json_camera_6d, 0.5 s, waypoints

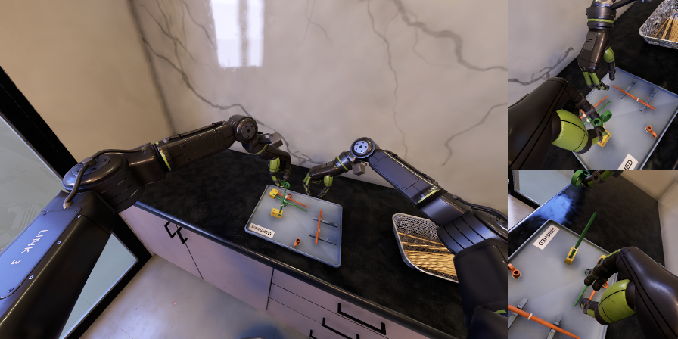R 229 89 641, -7 87 49, -92 -25 31, 18, tips 15 30 124, 23 63 125, 6 64 125, -10 40 66, -22 39 60. L 89 39 551, 16 91 39, -78 36 -52, 2, tips 15 -34 124, 16 -57 125, 7 -45 63, -10 -42 56, -22 -42 51. Base. Camera 606, 0 -78 -62
{"right": {"position": [0.229, 0.089, 0.641], "rotation": [-0.393, 0.426, -0.815, -0.917, -0.246, 0.313], "gripper": 0.018, "thumb": [0.015, 0.030, 0.124], "index": [0.023, 0.063, 0.125], "middle": [0.006, 0.064, 0.125], "ring": [-0.010, 0.040, 0.066], "little": [-0.022, 0.039, 0.060]}, "left": {"position": [0.089, 0.039, 0.551], "rotation": [0.608, 0.222, -0.762, -0.778, 0.358, -0.516], "gripper": 0.002, "thumb": [0.015, -0.034, 0.124], "index": [0.016, -0.057, 0.125], "middle": [0.007, -0.045, 0.063], "ring": [-0.010, -0.042, 0.056], "little": [-0.022, -0.042, 0.051]}, "base": [0.000, 0.000, 0.000]}

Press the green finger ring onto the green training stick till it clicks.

{"right": {"position": [0.229, 0.089, 0.641], "rotation": [-0.393, 0.426, -0.815, -0.917, -0.246, 0.313], "gripper": 0.018, "thumb": [0.014, 0.030, 0.124], "index": [0.023, 0.063, 0.125], "middle": [0.006, 0.064, 0.125], "ring": [-0.010, 0.040, 0.065], "little": [-0.021, 0.039, 0.060]}, "left": {"position": [0.114, 0.031, 0.582], "rotation": [0.777, 0.135, -0.615, -0.599, 0.458, -0.657], "gripper": 0.000, "thumb": [0.016, -0.045, 0.120], "index": [0.018, -0.047, 0.121], "middle": [0.007, -0.045, 0.063], "ring": [-0.010, -0.041, 0.057], "little": [-0.021, -0.042, 0.051]}, "base": [0.000, 0.000, 0.000]}
